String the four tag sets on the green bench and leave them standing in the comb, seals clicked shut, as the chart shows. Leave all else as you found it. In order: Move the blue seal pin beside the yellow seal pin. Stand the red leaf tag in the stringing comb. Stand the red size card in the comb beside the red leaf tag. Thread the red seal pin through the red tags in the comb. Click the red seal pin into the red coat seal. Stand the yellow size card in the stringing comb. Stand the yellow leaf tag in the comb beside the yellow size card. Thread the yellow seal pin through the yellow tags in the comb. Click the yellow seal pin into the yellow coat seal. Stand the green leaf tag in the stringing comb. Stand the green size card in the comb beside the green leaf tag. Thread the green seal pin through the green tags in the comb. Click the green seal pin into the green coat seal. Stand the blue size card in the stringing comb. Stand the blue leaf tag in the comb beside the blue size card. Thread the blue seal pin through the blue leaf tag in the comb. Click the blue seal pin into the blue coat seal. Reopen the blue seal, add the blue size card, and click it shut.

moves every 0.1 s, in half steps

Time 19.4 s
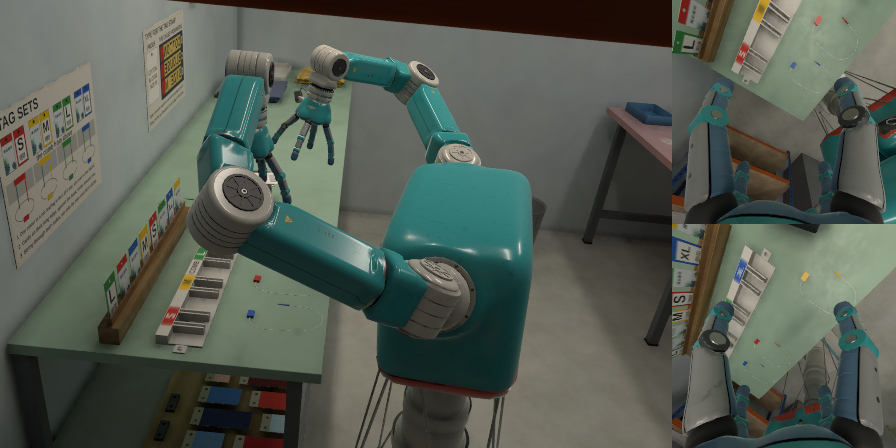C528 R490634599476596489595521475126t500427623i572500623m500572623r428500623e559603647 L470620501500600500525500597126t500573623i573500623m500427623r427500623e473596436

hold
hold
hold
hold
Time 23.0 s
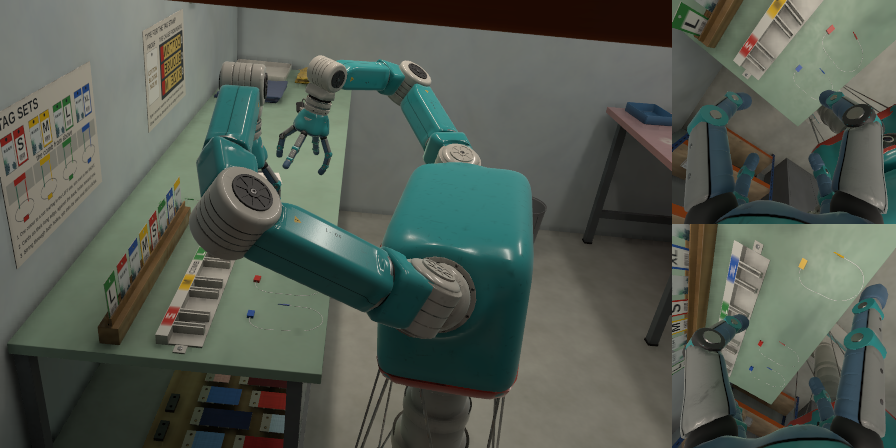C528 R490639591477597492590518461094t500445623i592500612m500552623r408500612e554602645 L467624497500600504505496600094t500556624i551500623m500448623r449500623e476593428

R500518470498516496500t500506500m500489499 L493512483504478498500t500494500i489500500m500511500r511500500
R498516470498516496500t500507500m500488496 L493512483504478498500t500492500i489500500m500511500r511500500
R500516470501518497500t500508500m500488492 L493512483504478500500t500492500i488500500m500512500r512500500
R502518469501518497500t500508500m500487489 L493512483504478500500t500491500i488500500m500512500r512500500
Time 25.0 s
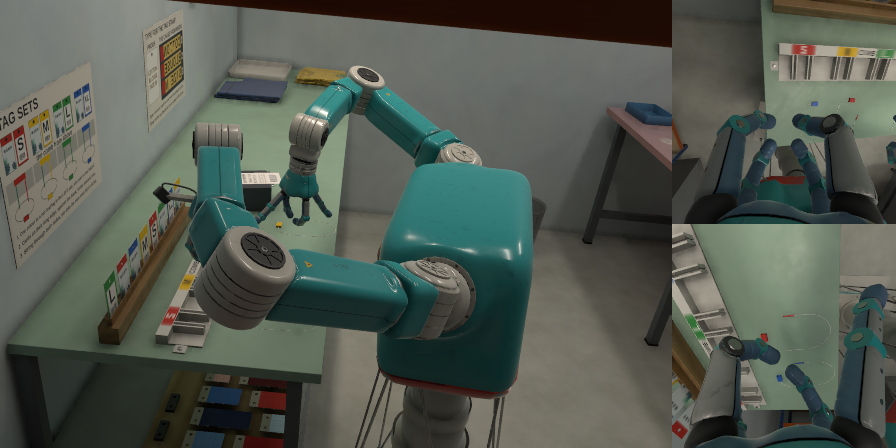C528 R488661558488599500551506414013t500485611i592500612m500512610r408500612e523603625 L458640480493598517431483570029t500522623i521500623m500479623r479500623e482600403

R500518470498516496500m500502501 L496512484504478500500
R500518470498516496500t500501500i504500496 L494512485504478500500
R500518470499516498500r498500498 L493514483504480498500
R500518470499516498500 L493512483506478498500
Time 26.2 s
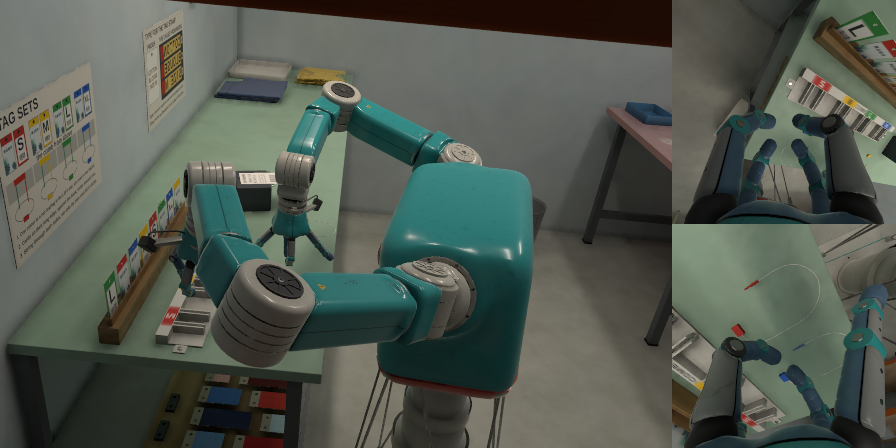C528 R488675537497600501514501401013t500487611i592500612m500513611r407500612e509608606 L453650470485596522406479527030t500522623i521500623m500479623r479500623e488605393

R500518470499518498500
R500518470499518498500
R500516470498516496500
R501516471498514496500e491496469 L502496499
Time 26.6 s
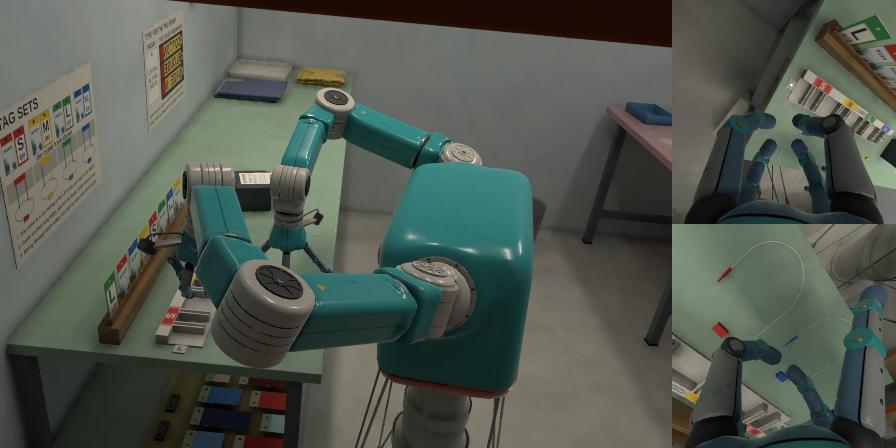C528 R487680531500600500501500400013t500487611i592500612m500513611r407500611e506611600 L453650470485596522406480526030t500522623i521500623m500479623r479500623e489605392

R501512478499512498500e498476468
R501506487500508500500e504464472
R500500496500504500500
hold
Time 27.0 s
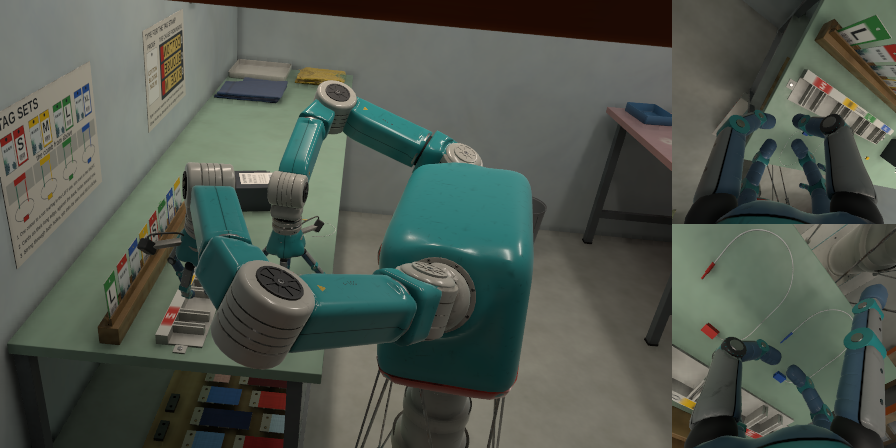C528 R487682528500600500495500400013t500487611i592500612m500513611r407500611e506606594 L453650470485596522406480526030t500522623i521500623m500479623r479500623e489605392

hold
hold
hold
L504496498
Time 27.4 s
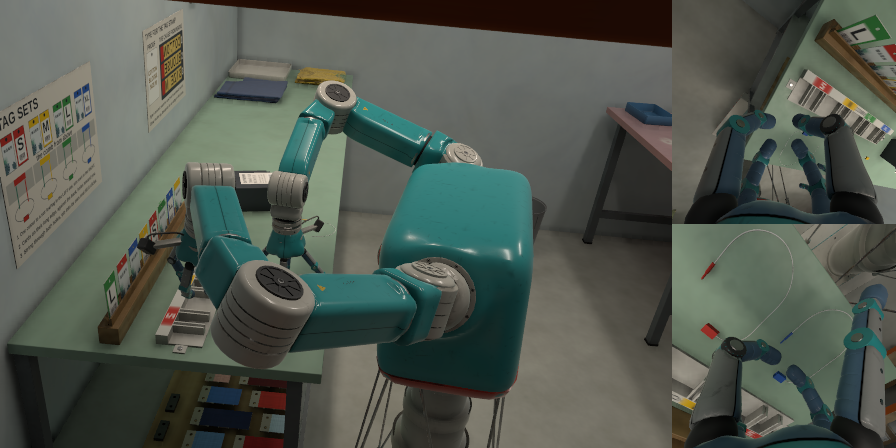C528 R487681528500600500496500400013t500487611i592500612m500513611r407500611e506606594 L453650470485596522406480526030t500522623i521500623m500479623r479500623e489605392

L504494498
hold
hold
hold
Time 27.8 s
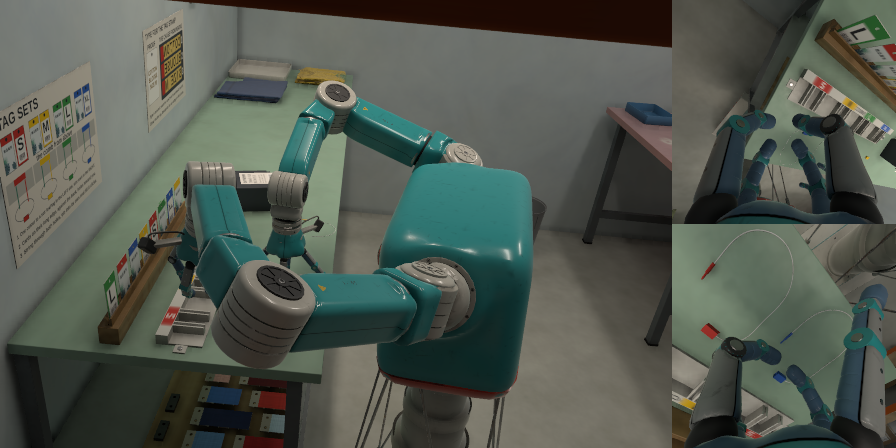C528 R487682528500600500496500400013t500487611i592500612m500513611r407500611e506606594 L453650470485596522406480526030t500522623i521500623m500479623r479500623e489605392

R506530493e500482474
R509562490e501468450
R509562492e501474450
R507548497i502500498e500484459
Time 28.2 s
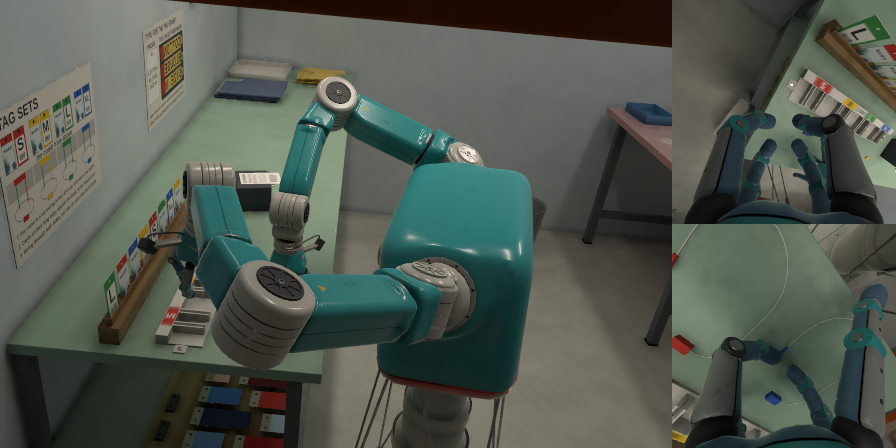C528 R489693527501600500496500400013t500487611i592500612m500513611r407500611e506601586 L453650470485596522406480526030t500522623i521500623m500479623r479500623e489605392

R504532500499500503500e499494472
R502518499e499498483
R502508499500500500500i502500498
Ri503500497
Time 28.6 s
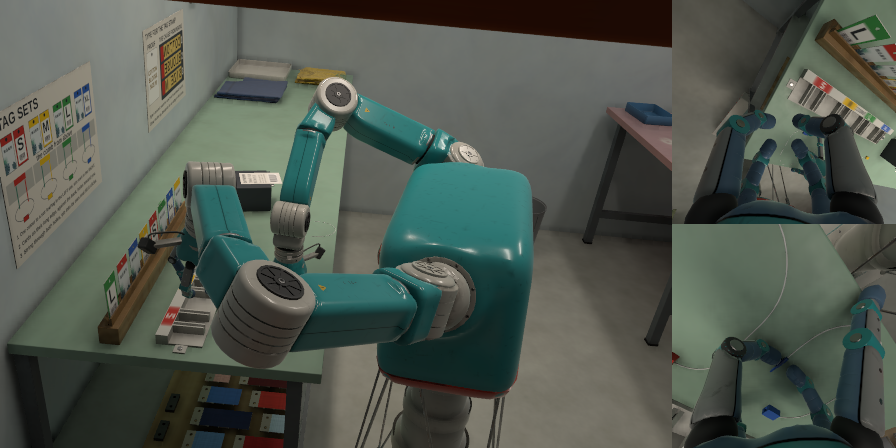C528 R489697527500600500495500400013t500487611i591500613m500513611r407500611e506600582 L453650470485596522406480526030t500522623i521500623m500479623r479500623e489605392

Ri504500497r498500498
hold
Ri505500496r497500497
Ri504500496
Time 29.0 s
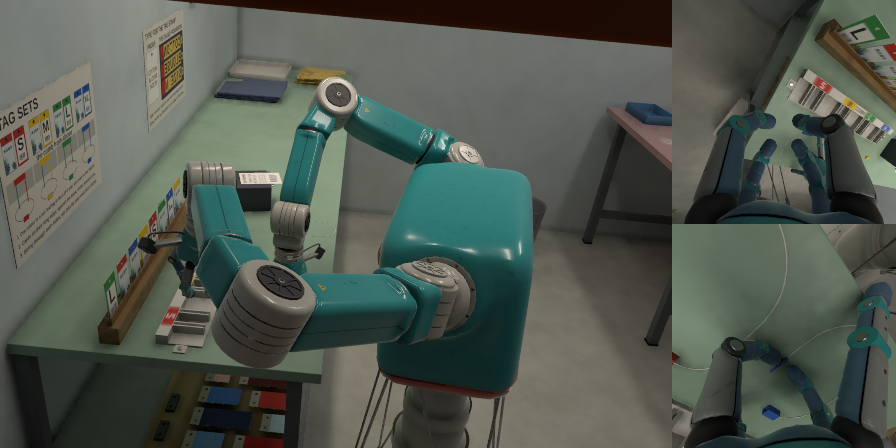C528 R489697527500600500495500400013t500487611i595500610m500513611r407500611e506600582 L453650470485596522406480526030t500522623i521500623m500479623r479500623e489605392

hold
Ri501500499r496500496
hold
R503496501r495500495
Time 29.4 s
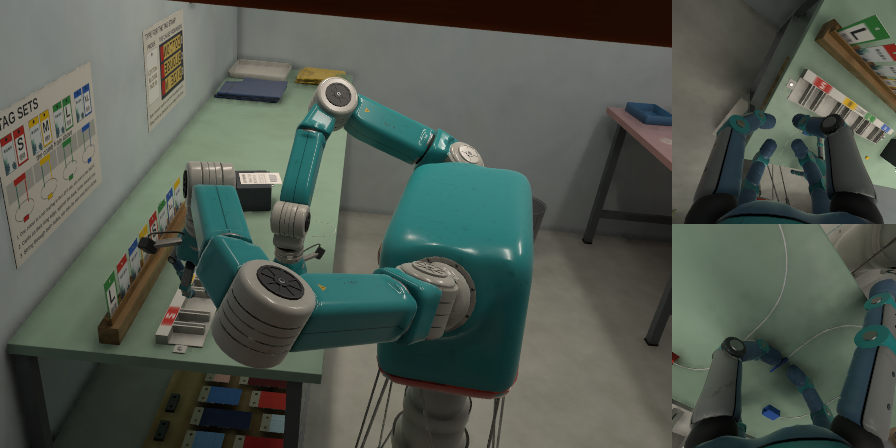C528 R489697527500600500495500400013t500487611i597500608m500513611r407500611e506600582 L453650470485596522406480526030t500522623i521500623m500479623r479500623e489605392

R503494501
R503496501r495500495
R505498502r496500496
hold
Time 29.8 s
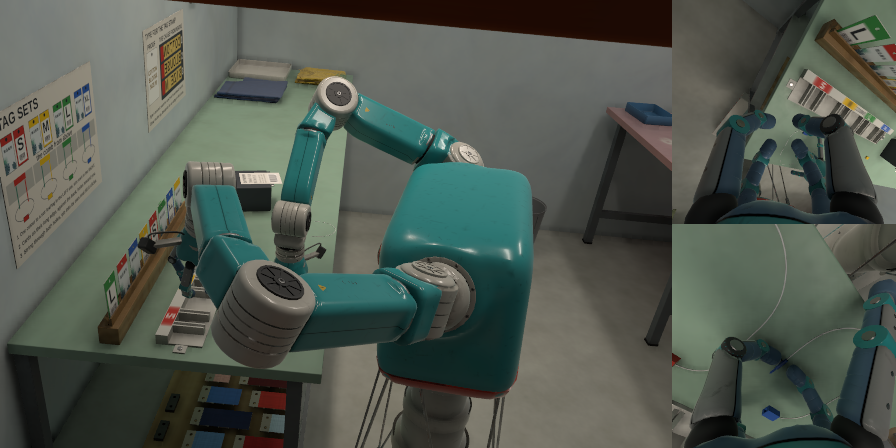C528 R489697527500600500495500400013t500487611i596500608m500513611r405500610e506600582 L453650470485596522406480526030t500522623i521500623m500479623r479500623e489605392

R502500499r497500497
Rt500504500m500496500r498500498
Rt500505500m500495500e501496493
hold
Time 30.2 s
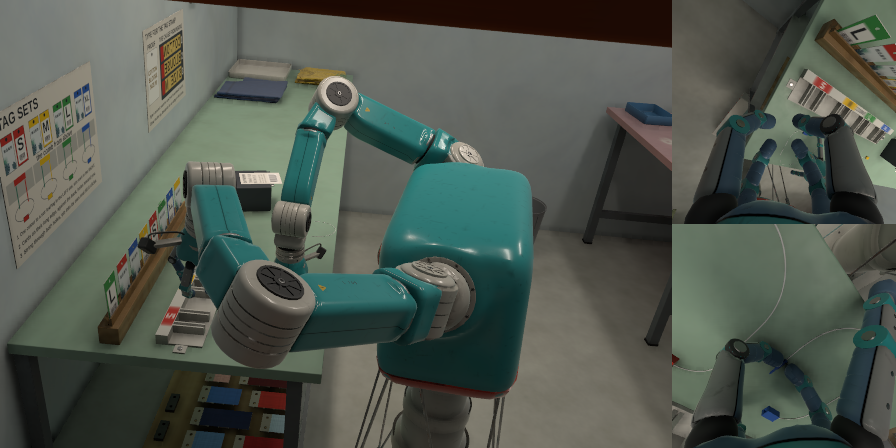C528 R489697527500600500495500400006t500491611i596500608m500510611r406500610e506600581 L453650470485596522406480526030t500522623i521500623m500479623r479500623e489605392

Rt500505500m500495500
Rt500505500m500495500
Rt500505500
Rt500500499m500499499r498500498
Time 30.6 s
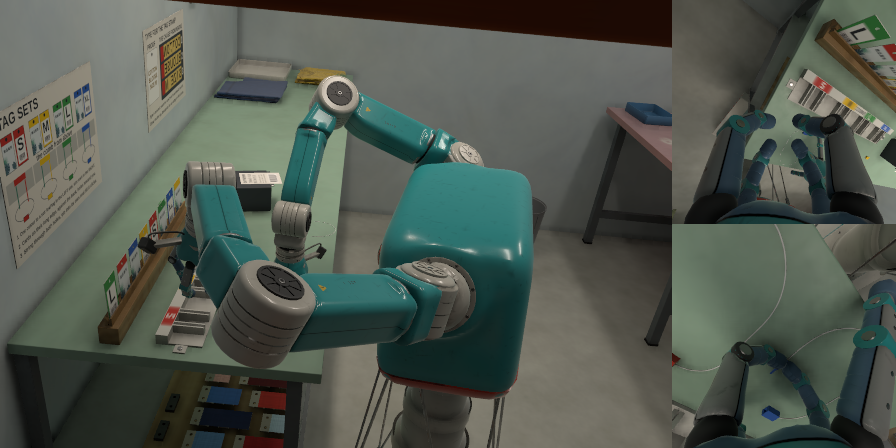C528 R489697527500600500495500400000t500494612i596500608m500507612r406500610e506599581 L453650470485596522406480526030t500522623i521500623m500479623r479500623e489605392

Rt500502497i498500502m500496496r499500499
Ri495500504m500495495r501500501
Rt500503498m500495497r502500502
Ri495500504r503500502
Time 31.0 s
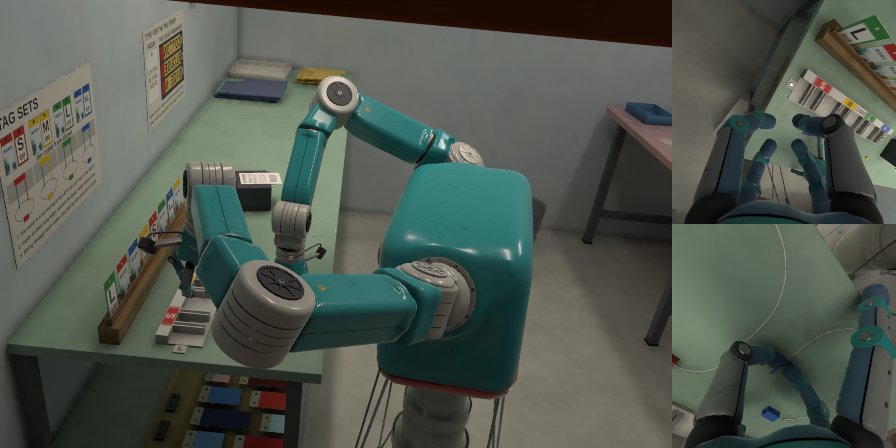C528 R489697527500600500495500400000t500494610i592500612m500507610r407500611e506599581 L453650470485596522406480526030t500522623i521500623m500479623r479500623e489605392

Ri495500504
Ri495500504r503500502
R501496502r505500504
R501478502
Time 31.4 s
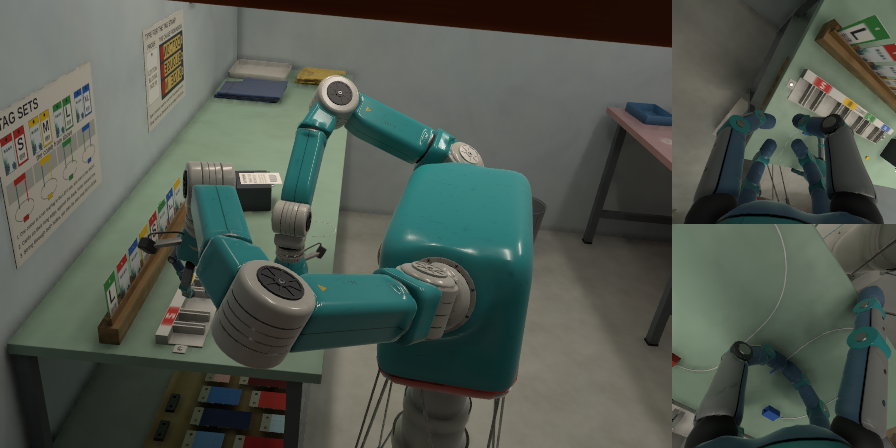C528 R489697527500600500495500400000t500494611i590500614m500506611r409500613e506599581 L453650470485596522406480526030t500522623i521500623m500479623r479500623e489605392

R499454498
R490424491503492501500t500504498m500494496r503500502
R478398483503484503500t500505497i498500501m500493495r503500502
R460378473506476504500i497500502m500492494r503500502
